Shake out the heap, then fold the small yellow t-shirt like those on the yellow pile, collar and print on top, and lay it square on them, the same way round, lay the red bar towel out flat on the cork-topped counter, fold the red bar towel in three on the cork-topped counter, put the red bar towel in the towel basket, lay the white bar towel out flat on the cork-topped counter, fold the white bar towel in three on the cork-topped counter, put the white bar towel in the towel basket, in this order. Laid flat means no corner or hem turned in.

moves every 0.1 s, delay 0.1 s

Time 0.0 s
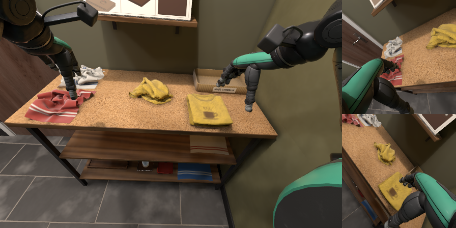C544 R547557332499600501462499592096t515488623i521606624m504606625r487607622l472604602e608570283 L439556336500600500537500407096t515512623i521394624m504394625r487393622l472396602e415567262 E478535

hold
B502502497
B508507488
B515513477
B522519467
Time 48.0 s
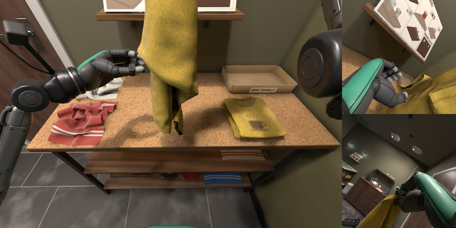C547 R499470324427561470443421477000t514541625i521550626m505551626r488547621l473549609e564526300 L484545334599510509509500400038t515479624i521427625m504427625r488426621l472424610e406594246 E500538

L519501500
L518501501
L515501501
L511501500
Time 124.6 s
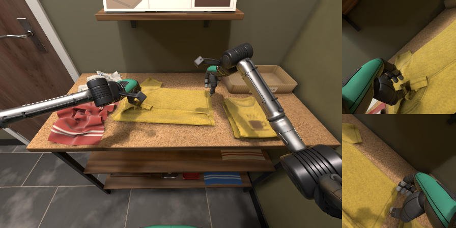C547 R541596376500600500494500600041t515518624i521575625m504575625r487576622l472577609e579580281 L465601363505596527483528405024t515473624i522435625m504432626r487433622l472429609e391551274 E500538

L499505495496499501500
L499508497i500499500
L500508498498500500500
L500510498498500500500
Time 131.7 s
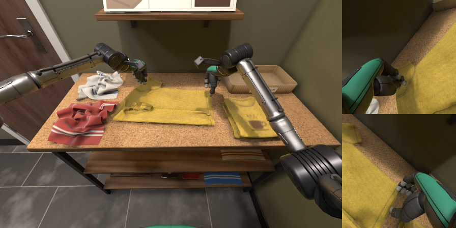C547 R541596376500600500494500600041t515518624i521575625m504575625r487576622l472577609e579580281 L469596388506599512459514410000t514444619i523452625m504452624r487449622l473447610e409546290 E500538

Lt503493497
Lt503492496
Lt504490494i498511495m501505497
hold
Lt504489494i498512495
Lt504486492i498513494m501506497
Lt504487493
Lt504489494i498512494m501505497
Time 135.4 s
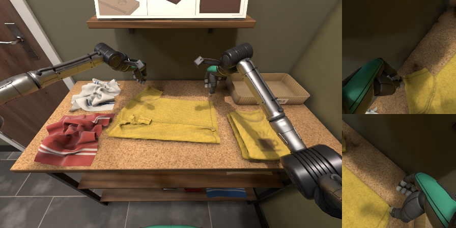C548 R541596376500600500494500600041t515518624i521575625m504575625r487576622l472577609e579580281 L469596388506599512459514410000t513441618i520455623m503451624r487449622l473447610e409546290 E500538

R500500499t500504500i500499500r500498500l500498500 L502500501499501500500t505491494i499508496m501504497r500497500l499497500
R501502498t500509499i500496500m500498500 L505502504499503501500t503511503i501491502m500493500r500488501l498489501
R502504497t500503500i500499500m500499500 L508504508498505502500t502531506i501478502m499481501r500484501l499485500
R502506497t500508499i500495500m500497500 L510506510497506502500t501536507i501471503m500480502r500481500l500482499
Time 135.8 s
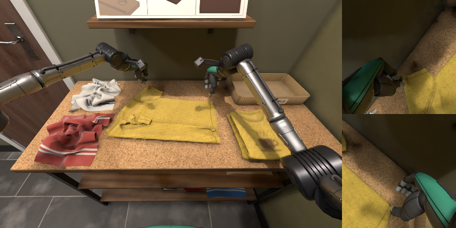C547 R542597375500600500494500600033t515525624i521572625m504574625r487574622l472576609e579580281 L471597390505599510455511411000t513441616i521454622m503448622r487439622l471438610e413546292 E500538

R502507497t500496500i500501500m500500501 L511506511496506502500i501475504m500480503r500488499l501488499
R502506497 L510506511497506502500t501535510i501477505r500493499l501492499
R502506496500501500500t500494501m500501500 L509506510498506502500t502517502i500491500m501493500
R502507496 L508507508498505502500t501506501m501497500
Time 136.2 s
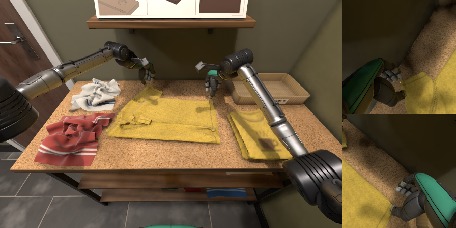C548 R542600374500600500494500600036t515522624i521573625m504574626r487574622l472576609e580582279 L475600394503600505447506415032t514476624i522430626m503429625r487427622l472425609e421547296 E500538

R501507497 L507508506498504502500i499498500
R501507498 L506507505498503501500
R501508499 L504507504499503501500
R500508499 L503508502
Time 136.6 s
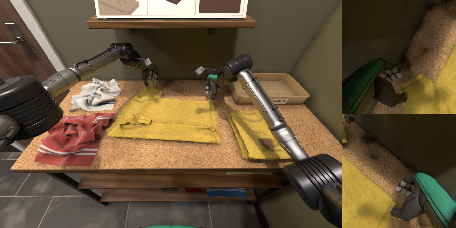C548 R543604373500600500495500600038t515520625i521573625m504574625r487574622l472576609e581583277 L478604397501600502441502419038t514480625i521427625m504427625r487426621l473424609e434548299 E500538

R500508499 L501508501
R500508500 L500507500500500500500
R500508500 L500507500
R500508499 L500508500
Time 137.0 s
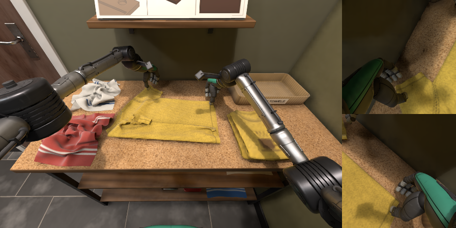C547 R543607373500600500495500600038t515520625i521573625m504574625r487574622l472576609e581585276 L478607397501600502441502419038t514480625i521427625m504427625r487426621l473424609e437550299 E500538

R500508499 L500509500
R500508500 L500509500
R500507500 L500507500
R500506500 L500505500
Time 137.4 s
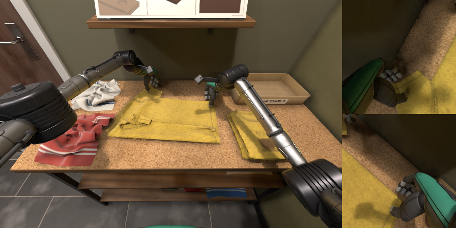C548 R543611373500600500495500600038t515520625i521573625m504574625r487574622l472576609e581586275 L478611397501600501441502419038t514480625i521427625m504427625r487426621l473424609e438551299 E500538

L500503499
hold
R500502500
Lt501501500
hold
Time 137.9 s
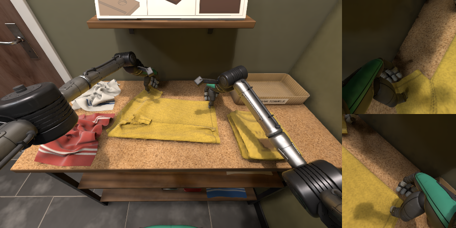C547 R543612373500600500495500600038t515520625i521573625m504574625r487574622l472576609e581586275 L478611397501600502441502419037t514479624i521427625m504427625r487426621l473424609e438552299 E500538

hold
Rt500502500r500499500 Lt501500500m500501500l500501500
Rt500506500i500495500m500495500r500494500l500495500 Lt501495500i500505500m500505500r500505500l500506500
hold
Rt500506500i500495500m500495500r500494500l500495500 Li500505500m500505500r500505500l500506500
Rt500506500i500495500m500495500r500494500l500495500 Lt500495500i500505500m500505500r500505500l500505500
Ri500495500m500495500r500494500l500495500 Li500505500m500505500r500505500l500505500
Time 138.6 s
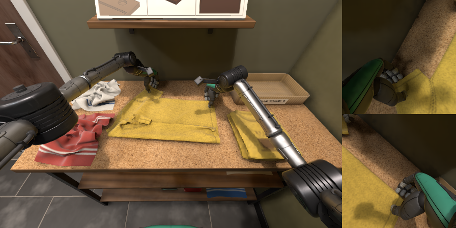C547 R543611373500600500495500600028t515525625i521568625m504568625r487567622l472570609e581586275 L478611397501600502441502419028t515476625i521432625m504432625r487431621l472431609e438552299 E500538

Rt500506499i500495500m500495500r500494500l501494500 Lt500495500i500505500m500505500r500505500l500505500
Rt500506499i500495500m500495500r500494500l501494500 Lt500495500i500505500m500505500r500505500l500505500
Rt500506500i500495500m500495500r500494500l500494500 Lt500494500i500505500m500505500r500505500l500504500
Ri500495500m500495500r500494500l500494500 Lt500494500i500505500m500505500r500505500l500504500
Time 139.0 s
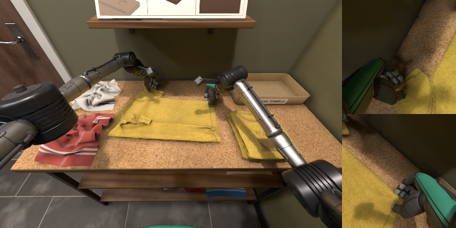C547 R543611373500600500495500600018t515529624i521562625m504563625r487560622l473564609e581586275 L478611397501600502441502419019t515472625i521438625m504438625r487437622l472437609e438552299 E500538

Rt500505500i500495500m500495500r500494500l500494500 Lt500494500i500505500m500505500r500505500l500504500
Rt500507500i500495500m500495500r500494500l500494500 Lt500494500i500506500m500506500r500505500l500504500
Rt500507500i500494500m500495500r500494499l500494500 Lt500493500i500506500m500506500r500505500l500504500
Rt500507500i500494500m500495500r500494499l500494500 Lt500493499i500506499m500506499r500505500l500504500
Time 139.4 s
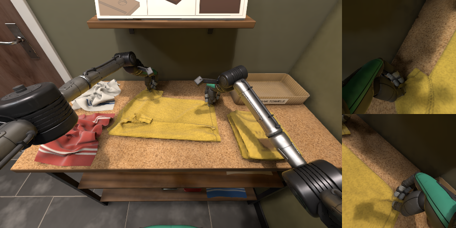C547 R543611373500600500495500600008t515534625i521557626m504557626r487553622l472556610e581586275 L478611397501600502441502419007t515466625i521444626m504444626r487443622l472442609e438552299 E500538

Rt500508499i500494499m500494499l500495500 Lt500492499i500507499m500506499r500505500l500505500
Rt500506499i500493498m500494499 Lt501491499i500506499m500506500r500506500l501505500
Rt501504498m500493499 Lt501495498i500502499m500501499r500505500l501505500
Rt501513496i500494498m500497498 Lt502480493i499510496m500505497
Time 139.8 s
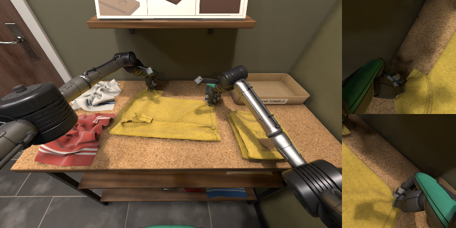C547 R543611373500600500495500600001t514536626i521552626m504552626r487547621l472549610e581586275 L478611397501600502441502419000t514463626i521449626m504450627r487451622l472448609e438552299 E500538

Rt503527490i499488495m501494496 Lt504467486i498516493m501509495
Rt504538483i498482492m501492495 Lt505460481i498519491m501511495
Rt505539481i497480491m501489494
Lt506462481m501511494
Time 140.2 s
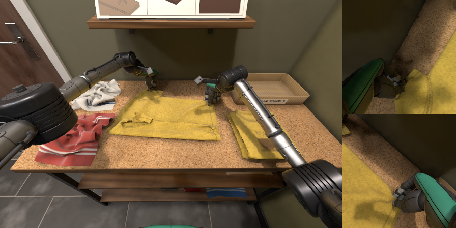C547 R543611373500600500495500600000t515538625i522552626m504553626r487547621l472549610e581586275 L478611397501600502441502419000t513461625i522452625m504450626r487453622l473451609e438552299 E500538

hold
hold
hold
R500502500t505539481 L500501501
R500500499501500500500 L499496499501499499500
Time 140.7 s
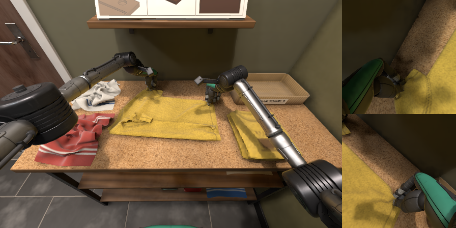C547 R543611373500600500495500600000t515538625i522552626m504552626r487547621l472549610e581586275 L478611397501600502441502419000t512460625i521450626m502450626r487453622l473451609e439552299 E500538

R500497498502500500500 L499491496503498498500
R500494496503500500500i497479490 L499486492505496497500
R500491495504500500500 L499481489506495496500e461493492
R500489495505500500500 L499480487506494496500e464489491
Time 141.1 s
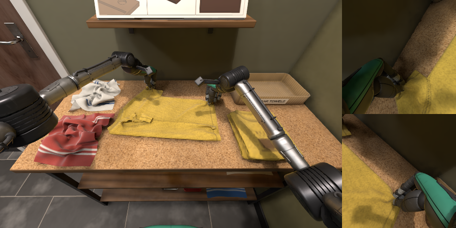C548 R543609372500600505495495600000t515538626i522552626m504553626r487547621l472549610e582587273 L478606394505600509446510416000t512460625i521450626m502450626r487453622l473451609e424550296 E500538

R500491495505500500500 L499481486505494496500
R500493495504500500500 L500484486504494496500
R500494495504500500500 L500485486504493497500t507463481
R499495495503500500500 L499486484504492498500
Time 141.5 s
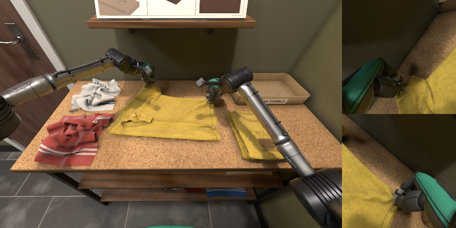C547 R543606370499599511495489599000t515539626i522552626m504553626r487547621l472549610e584588271 L478599389508598516454518413000t512460625i521450626m502450626r487453622l473451609e415547293 E500538

R499495494503500500500 L499485482504491498500
R500495494503500500500 L499485481503491498500
R500496494502500500500 L500485481503490498500
R499496495502500500500 L500487480503490498500
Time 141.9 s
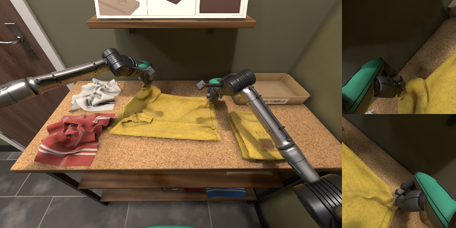C547 R542604368499599516495484599000t515539626i522552626m504553626r487547621l472549610e586589268 L477592381508597524469525408000t512460625i521450626m502450626r487453622l473451609e405546287 E500538

R499497495503500500500 L499490479503490499500e489498493
R500498494503500500500 L499493479503489499500
R500499493503500500500 L499495480503489499500
R500499494503500501500 L499498480502490500500
